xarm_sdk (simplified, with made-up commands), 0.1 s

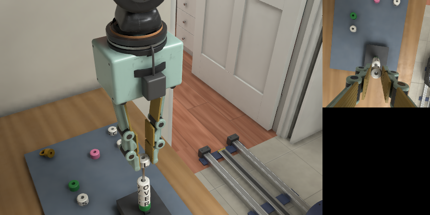R 888 -209 1059, 0 0 -100, -100 1 0, 25. Base. Camera 1092 203 1526, -40 -68 -61, -86 51 0
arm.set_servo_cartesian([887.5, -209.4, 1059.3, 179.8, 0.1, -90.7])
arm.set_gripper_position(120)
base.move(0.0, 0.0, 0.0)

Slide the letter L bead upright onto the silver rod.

arm.set_servo_cartesian([887.6, -210.2, 1031.7, 179.9, 0.1, -90.7])
arm.set_gripper_position(6)
